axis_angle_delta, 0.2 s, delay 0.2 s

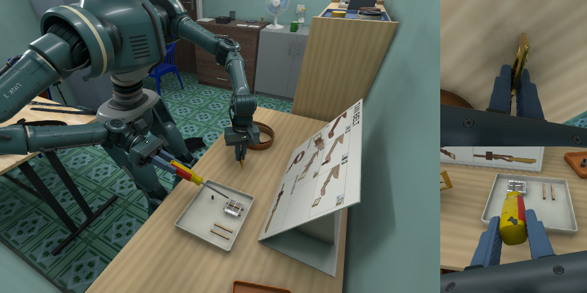R 342 -270 109, 92 2 -38, 12 -96 24, 28. L 489 -79 41, -1 1 -100, -86 -51 0, 8. Base. Camera 650 -655 568, -30 72 -63, 92 38 -1

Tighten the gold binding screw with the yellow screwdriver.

right position: -0.3 -3.8 -0.3; rotation: 0.81 -0.07 -0.58 33.4; gripper: 0.0
left position: 0.0 -0.2 -1.8; rotation: 0.00 0.00 -1.00 1.0; gripper: 0.0
